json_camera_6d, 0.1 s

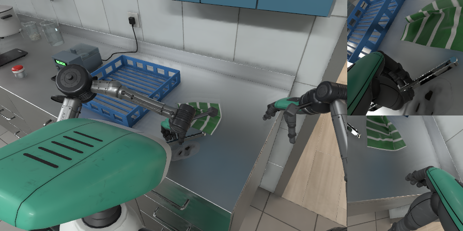R 336 39 724, 7 75 65, -37 -59 72, 96, tips 15 -12 123, 21 106 124, 4 106 126, -13 107 122, -28 104 102. L 19 86 837, 6 75 66, 33 61 -72, 7, tips 15 -32 124, 21 -54 125, 4 -55 124, -13 -65 121, -28 -53 109. Camera 652, -7 -75 -66
{"right": {"position": [0.336, 0.039, 0.724], "rotation": [-0.927, 0.290, -0.236, -0.367, -0.591, 0.718], "gripper": 0.096, "thumb": [0.015, -0.012, 0.123], "index": [0.021, 0.106, 0.124], "middle": [0.004, 0.106, 0.126], "ring": [-0.013, 0.107, 0.122], "little": [-0.028, 0.104, 0.102]}, "left": {"position": [0.019, 0.086, 0.837], "rotation": [0.941, -0.264, 0.211, 0.332, 0.606, -0.723], "gripper": 0.007, "thumb": [0.015, -0.032, 0.124], "index": [0.021, -0.054, 0.125], "middle": [0.004, -0.055, 0.124], "ring": [-0.013, -0.065, 0.121], "little": [-0.028, -0.053, 0.109]}}

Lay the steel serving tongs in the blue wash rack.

{"right": {"position": [0.336, 0.039, 0.724], "rotation": [-0.927, 0.291, -0.236, -0.368, -0.591, 0.718], "gripper": 0.096, "thumb": [0.015, -0.012, 0.123], "index": [0.021, 0.106, 0.124], "middle": [0.004, 0.106, 0.126], "ring": [-0.013, 0.107, 0.122], "little": [-0.028, 0.104, 0.102]}, "left": {"position": [0.018, 0.065, 0.819], "rotation": [0.941, -0.264, 0.212, 0.332, 0.606, -0.723], "gripper": 0.000, "thumb": [0.017, -0.045, 0.120], "index": [0.020, -0.044, 0.122], "middle": [0.004, -0.051, 0.123], "ring": [-0.013, -0.065, 0.121], "little": [-0.027, -0.053, 0.109]}}
